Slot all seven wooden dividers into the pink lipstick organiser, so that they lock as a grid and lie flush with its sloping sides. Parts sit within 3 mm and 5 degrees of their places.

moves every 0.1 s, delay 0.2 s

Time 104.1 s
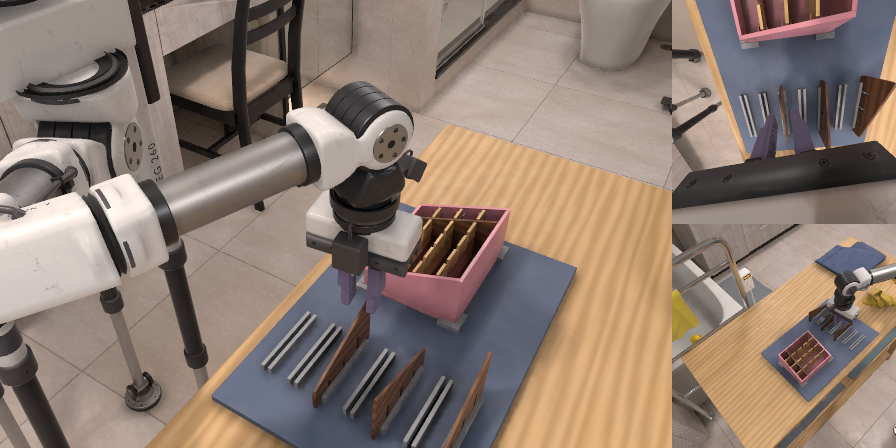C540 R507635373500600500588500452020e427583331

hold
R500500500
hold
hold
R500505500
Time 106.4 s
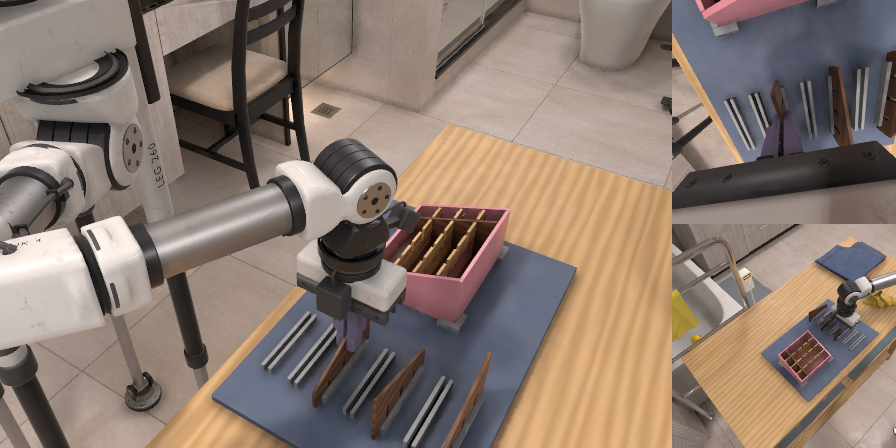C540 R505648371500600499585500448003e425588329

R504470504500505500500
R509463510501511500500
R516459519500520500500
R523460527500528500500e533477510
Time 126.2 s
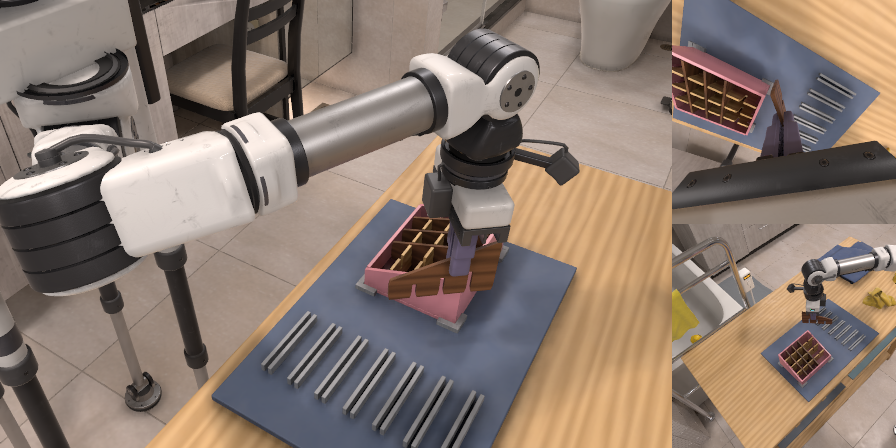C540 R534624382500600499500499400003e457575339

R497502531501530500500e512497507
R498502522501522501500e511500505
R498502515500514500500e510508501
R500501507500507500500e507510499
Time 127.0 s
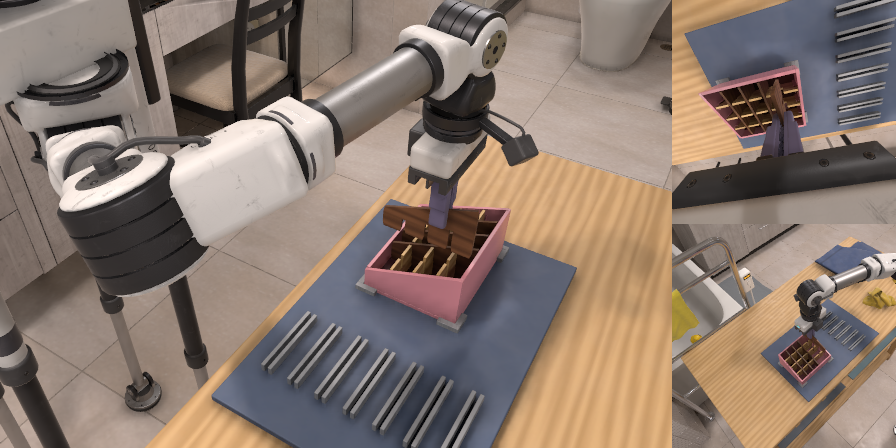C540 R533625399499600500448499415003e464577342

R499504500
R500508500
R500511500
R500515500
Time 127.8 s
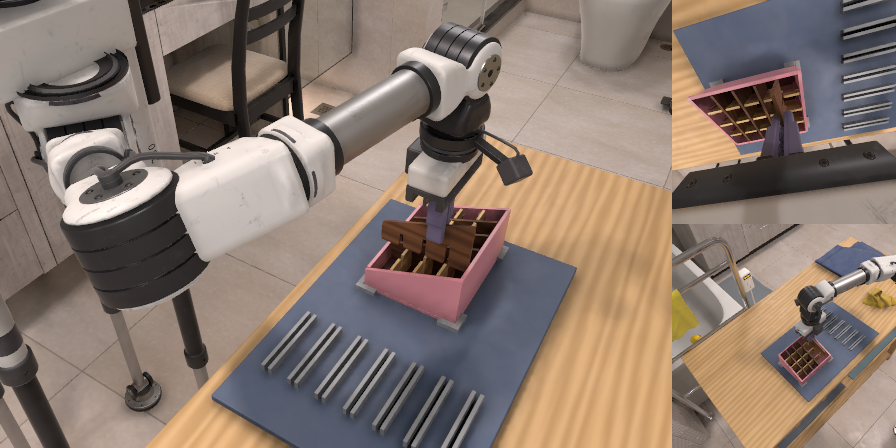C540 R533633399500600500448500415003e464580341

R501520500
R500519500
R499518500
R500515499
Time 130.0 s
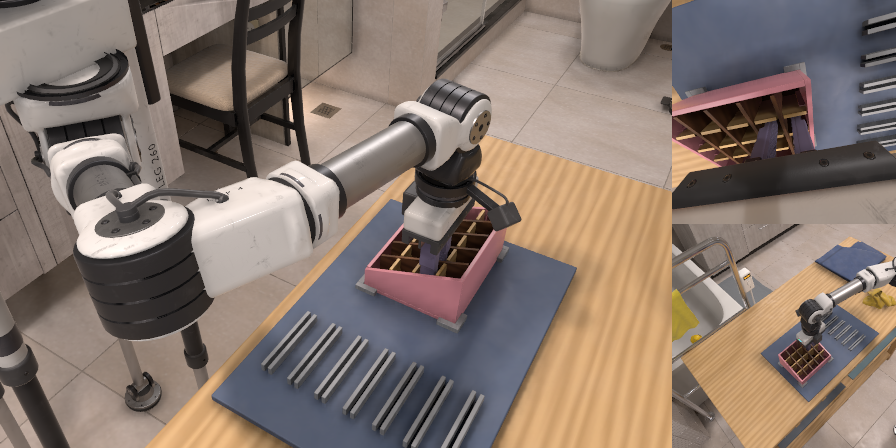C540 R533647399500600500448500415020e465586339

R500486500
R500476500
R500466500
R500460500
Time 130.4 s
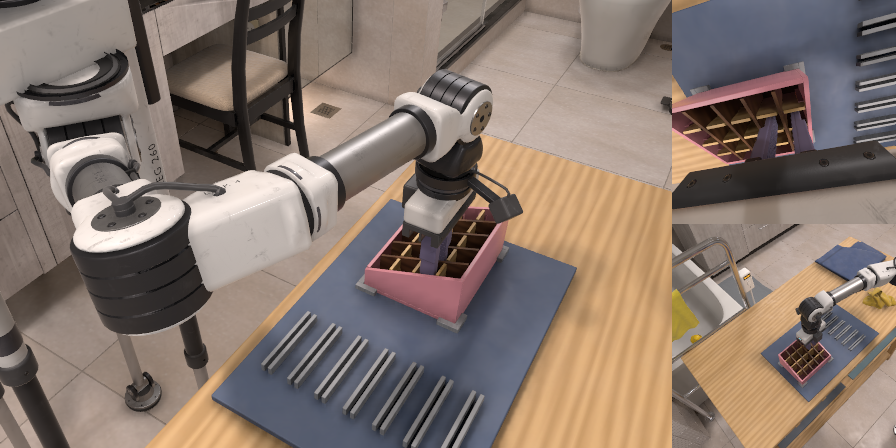C540 R533641399500600500448500415020e464584340

R500459501500500501540
R500460501
R500466501
R499475500
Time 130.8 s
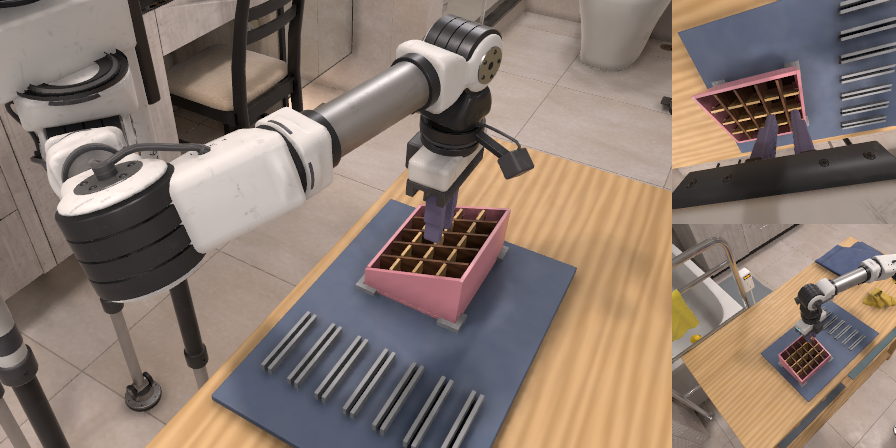C540 R533625399500600500448499415020e464576342

R500484500
R500492500
hold
hold
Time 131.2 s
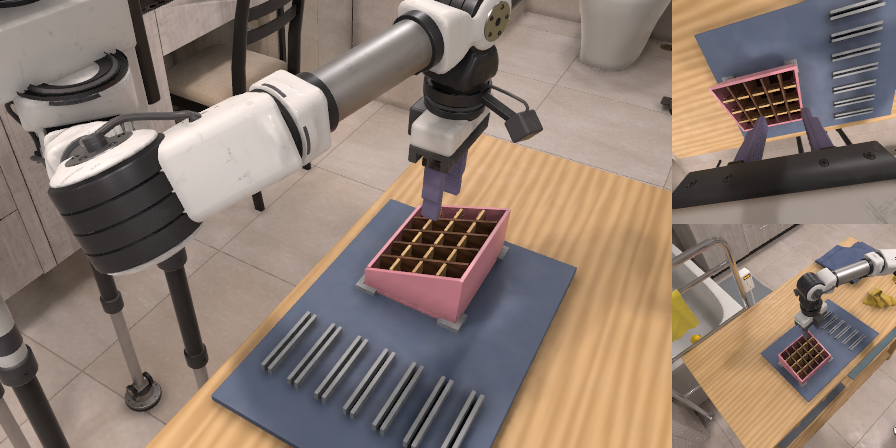C540 R533617399499600500448499415060e463573344

hold
hold
hold
hold
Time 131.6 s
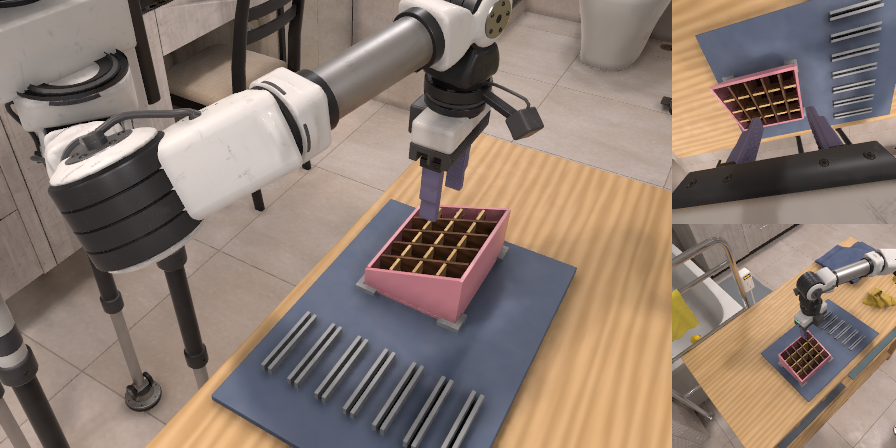C540 R533617399499600500448499415060e463573344

hold
hold
hold
hold
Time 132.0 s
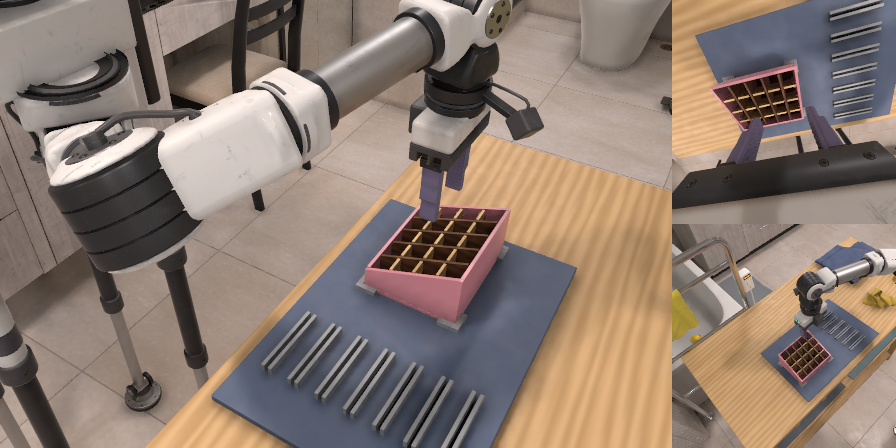C540 R533617399499600500448499415060e463573344

done
